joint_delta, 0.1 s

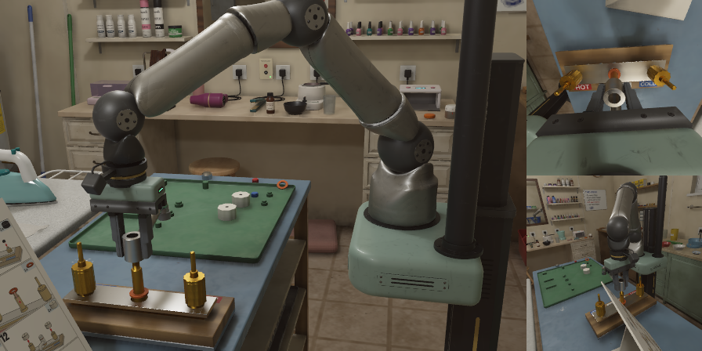R joints -43 38 3 78 -2 63 -46, 466 427 138, 0 0 -100, 100 4 0, 34. Torso joints 525. Base. Camera 48 1176 538, 24 -92 -32, -97 -24 -3

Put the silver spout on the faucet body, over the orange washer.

R498508498508497488507488 B500500500
